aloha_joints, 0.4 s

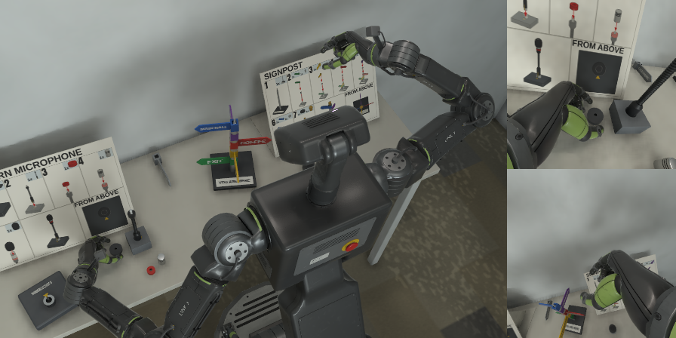R joints 91 79 -40 133 -89 79 -79, 381 -220 499, 33 70 -64, 90 -43 0, 26, tips 15 18 124, 15 76 126, 6 43 74, -10 40 66, -21 39 60. L joints 154 142 -146 87 99 -60 -17, 336 454 21, 18 -69 -70, -97 -24 0, 33, tips 15 -14 125, 15 -79 125, 6 -43 75, -10 -40 66, -21 -39 59. Torso joints 459. Base. Camera -491 480 1590, 48 -28 -83, -44 -90 5
[2.690, 2.480, -2.556, 1.512, 1.724, -1.048, -0.288, 0.34, 0.015, -0.014, 0.125, 0.015, -0.079, 0.125, 0.006, -0.043, 0.075, -0.010, -0.040, 0.066, -0.021, -0.039, 0.059, 1.588, 1.382, -0.691, 2.314, -1.554, 1.374, -1.384, 0.27, 0.015, 0.018, 0.124, 0.015, 0.076, 0.126, 0.006, 0.043, 0.074, -0.010, 0.040, 0.066, -0.021, 0.039, 0.060, 0.459, 0.000, 0.000, 0.000]

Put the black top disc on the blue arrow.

[2.718, 2.508, -2.554, 1.490, 1.692, -1.065, -0.305, 0.34, 0.015, -0.014, 0.124, 0.015, -0.079, 0.125, 0.006, -0.043, 0.075, -0.010, -0.040, 0.066, -0.021, -0.039, 0.059, 1.587, 1.382, -0.692, 2.314, -1.554, 1.373, -1.384, 0.27, 0.015, 0.018, 0.124, 0.015, 0.076, 0.126, 0.006, 0.043, 0.074, -0.010, 0.040, 0.066, -0.021, 0.039, 0.060, 0.459, 0.000, 0.000, 0.000]
